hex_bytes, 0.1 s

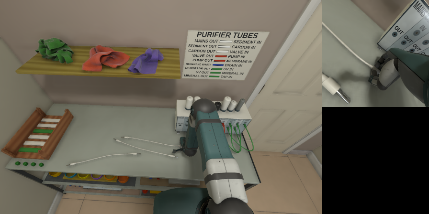R 148 998 498, -8 100 3, 8 -2 100, 2, tips 18 34 106, 18 59 107, 7 43 68. Base. Head 2 48. Camera 1794, 0 74 67, 100 0 0

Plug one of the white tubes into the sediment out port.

7B08487FF7DD7086CDF998008008007FD81381680080D802800800800800800
